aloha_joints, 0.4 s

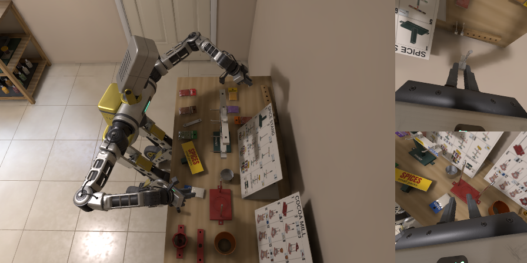R joints 91 93 -79 109 -62 58 -59, 445 -353 217, 55 52 -66, 83 -44 34, 26. L joints 116 46 -95 92 71 -85 63, 584 276 310, 63 21 -74, -32 95 0, 15. Torso joints 281. Base. Camera 641 -757 1402, -18 51 -84, 96 28 -4
[2.030, 0.806, -1.654, 1.600, 1.242, -1.477, 1.093, 0.13, 1.582, 1.624, -1.382, 1.902, -1.090, 1.004, -1.027, 0.24, 0.281, 0.000, 0.000, 0.000]

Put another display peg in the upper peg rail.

[2.124, 0.800, -1.607, 1.888, 1.331, -1.643, 1.333, 0.00, 1.583, 1.623, -1.381, 1.902, -1.091, 1.005, -1.025, 0.24, 0.281, 0.000, 0.000, 0.000]
